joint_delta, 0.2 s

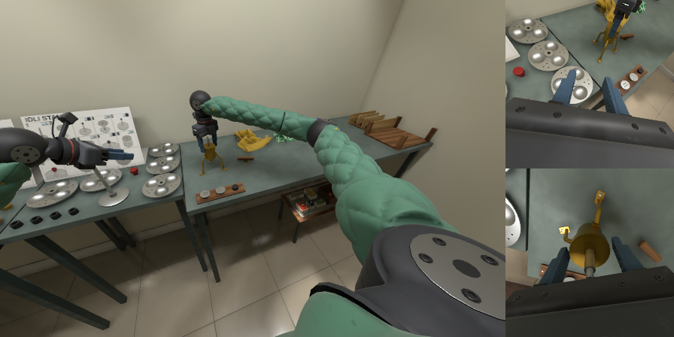R joints 81 43 -73 93 -97 100 26, 854 -246 130, 0 -1 -100, 38 -92 1, 69. L joints 55 40 -40 120 -108 66 4, 758 63 240, 43 -72 -54, -86 -52 0, 43. Torso joints 617. Camera 138 -46 540, 67 -42 -61, -53 -85 1

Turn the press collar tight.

R505502493502504495226500
